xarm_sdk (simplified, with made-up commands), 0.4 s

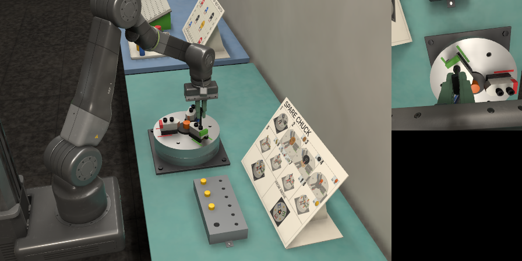R 487 269 204, 0 1 -100, -100 5 0, 8. Base. Camera 195 -969 1051, 17 79 -59, 98 -22 0
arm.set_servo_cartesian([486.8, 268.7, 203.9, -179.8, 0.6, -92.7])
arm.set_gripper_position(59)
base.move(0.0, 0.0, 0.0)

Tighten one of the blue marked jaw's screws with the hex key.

arm.set_servo_cartesian([487.3, 268.7, 214.2, -179.9, 0.5, -89.9])
arm.set_gripper_position(0)
base.move(-0.1, -0.2, 0.0)
